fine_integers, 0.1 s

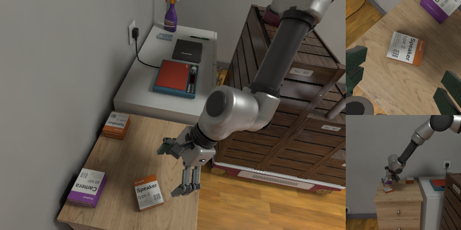R 625 629 673, 37 20 -91, 48 -88 0, 112. Camera 632 885 1174, 3 -68 -73, -98 -16 10
62516,62862,67323,-28728,-7328,-6379,11190

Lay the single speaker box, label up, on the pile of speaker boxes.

62507,62850,67275,-28738,-7331,-6376,11194
